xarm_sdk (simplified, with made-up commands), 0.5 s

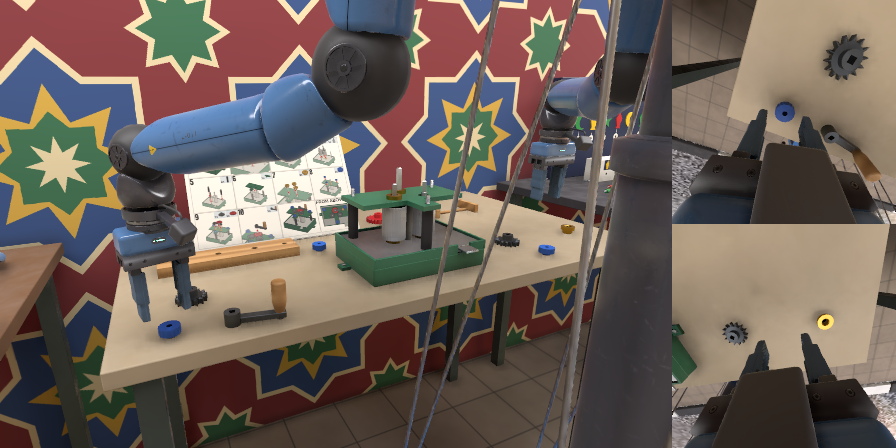R 403 -425 110, 4 1 -100, 0 -100 -1, 48. L 308 445 52, 0 0 -100, 26 -97 0, 47. Base. Camera -300 420 337, 88 -37 -29, -39 -92 -2
right.set_servo_cartesian([402.9, -425.4, 110.2, -179.4, -2.1, -0.1])
right.set_gripper_position(432)
left.set_servo_cartesian([307.7, 444.6, 52.3, 180.0, -0.1, 15.0])
left.set_gripper_position(424)
base.move(0.0, 0.0, 0.0)

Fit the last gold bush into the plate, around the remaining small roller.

right.set_servo_cartesian([393.5, -503.6, 62.5, -179.9, -0.3, -0.1])
left.set_servo_cartesian([307.6, 444.5, 52.5, 180.0, -0.1, 15.0])
base.move(0.1, -0.2, 0.0)
